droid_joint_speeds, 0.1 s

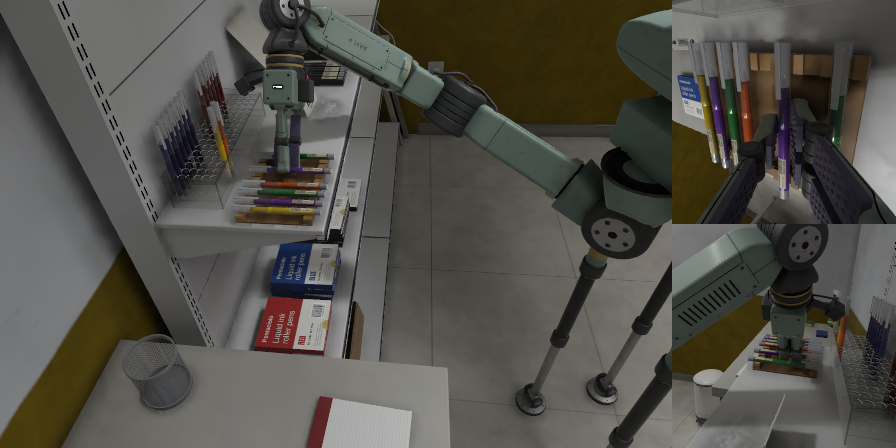R joints 52 107 -57 51 -65 111 35, 792 -155 260, 16 50 -85, -26 -81 -53, 10. Torso joints 590. Base. Camera 786 532 728, -8 -73 -68, -98 17 -7

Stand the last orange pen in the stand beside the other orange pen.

[0.00, 0.00, 0.00, 0.00, 0.00, 0.00, 0.00, 0.79, 0.000, 0.000, 0.000, 0.00]
